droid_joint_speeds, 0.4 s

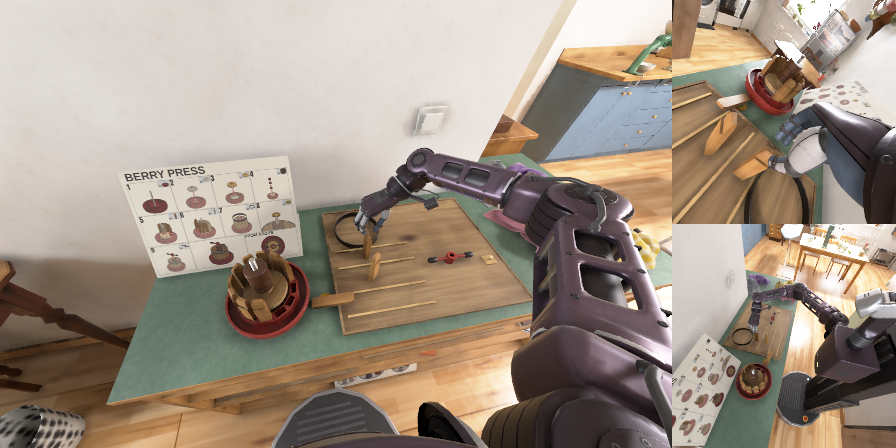R joints 86 52 -98 80 134 -66 -81, 498 -178 940, -2 12 -99, -8 99 12, 22, tips 13 22 104, 20 57 105, 5 57 105, -8 34 55, -18 33 50. Torso joints 665. Base. Camera 129 -18 1386, 67 -13 -74, -19 -98 0

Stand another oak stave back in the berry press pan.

[-0.10, 0.00, 0.01, -0.01, -0.03, 0.11, -0.03, 0.72, 0.000, 0.000, 0.000, 0.000, 0.000, 0.000, 0.000, 0.000, 0.000, 0.000, 0.000, 0.000, 0.000, 0.000, 0.000, 0.000, 0.000, 0.000, 0.000]
